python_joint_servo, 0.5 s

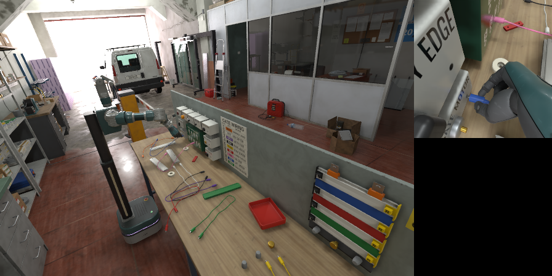R joints 87 23 -116 95 -128 87 7, 594 -92 952, 53 16 -83, -2 -98 -20, 1, tips 14 36 124, 16 59 125, 7 45 63, -10 43 56, -22 42 51. Torso joints 800. Base. Camera -1 -1808 1763, 41 80 -44, 86 -50 -11
arm.servo_j([1.519, 0.408, -2.028, 1.659, -2.228, 1.510, 0.130])
arm.gripper.move(0.001)
arm.move_thumb(0.014, 0.036, 0.124)
arm.move_index(0.016, 0.059, 0.125)
arm.move_middle(0.007, 0.045, 0.063)
arm.move_ring(-0.010, 0.043, 0.056)
arm.move_little(-0.022, 0.042, 0.051)
torso.move(0.800)
base.move(0.000, 0.000, 0.000)

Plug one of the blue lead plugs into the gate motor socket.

arm.servo_j([1.499, 0.453, -2.008, 1.688, -2.279, 1.450, 0.209])
arm.gripper.move(0.000)
arm.move_thumb(0.017, 0.049, 0.120)
arm.move_index(0.018, 0.047, 0.120)
arm.move_little(-0.021, 0.042, 0.051)
